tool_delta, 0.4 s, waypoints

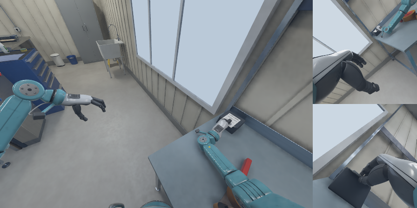R 449 542 419, 77 41 49, 34 -91 22, 1, tips 15 39 125, 21 55 126, 4 55 126. L -304 377 349, 15 98 9, -85 18 -49, 73, tips 21 -2 124, 21 -90 125, 4 -90 125. Base. Head 0 42. Camera 620, 0 67 74, 100 0 0

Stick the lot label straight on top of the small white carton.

R500500500500500500499t506539477i498474486m501487492 L500500500500500500501t500500500i500500500m500500500 B500500500
